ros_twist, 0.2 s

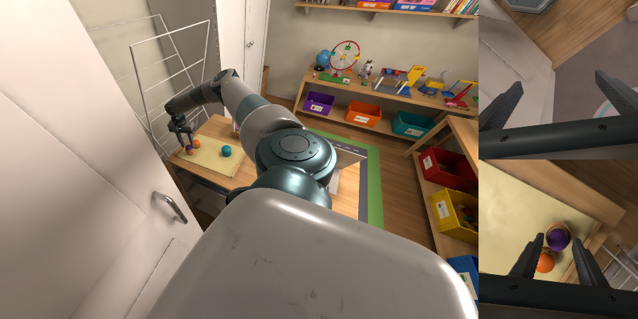R 654 -560 818, 0 0 -100, 95 32 0, 50. L 140 580 1177, 0 0 -100, -86 50 0, 128. Base. Head -65 50. Camera 86 -70 1504, 27 -58 -77, -91 -42 0

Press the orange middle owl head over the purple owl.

right_twist: {linear: {x: -0.002, y: -0.068, z: 0.129}, angular: {x: 0.00, y: 0.00, z: 0.00}}
right_gripper: {position: 0.050}
left_twist: {linear: {x: 0.000, y: 0.000, z: 0.000}, angular: {x: 0.00, y: 0.00, z: 0.00}}
left_gripper: {position: 0.128}
cmd_vel: {linear: {x: 0.000, y: 0.000}, angular: {z: 0.00}}
head: {pan: 0.00, tilt: 0.00}
